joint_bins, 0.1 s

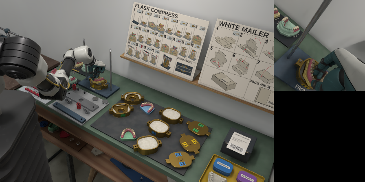R joints 34 -1 57 -20 -59 33, 625 -266 85, -1 0 -100, 89 -45 -1, 8, tips 16 28 124, 23 52 125, 8 50 126, -11 43 56, -22 42 51. Torso joints 452. Base. Camera -635 -529 934, 80 2 -59, 5 -100 5

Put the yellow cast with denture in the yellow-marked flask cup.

129 128 126 128 129 128 0 128 128 128 128 128 128 128 128 128 128 128 128 128 128 128 128 128 128 128
